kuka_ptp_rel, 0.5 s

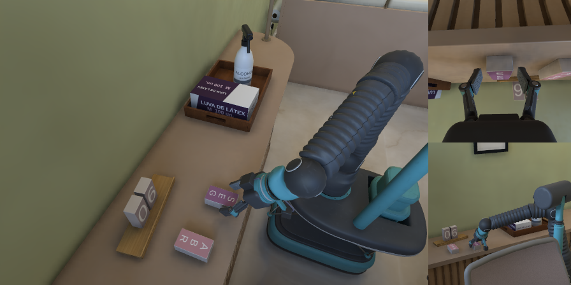R joints -65 6 100 -41 62 -99, 405 419 32, 64 0 -77, 0 100 0, 70. Torso joints 155. Camera 322 731 611, 25 -62 -74, -93 -36 -1

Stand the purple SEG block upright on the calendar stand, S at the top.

PTP_REL {A1 -0.01, A2 0.06, A3 -0.05, A4 -0.04, A5 0.05, A6 0.01}
GRIP(30.3)
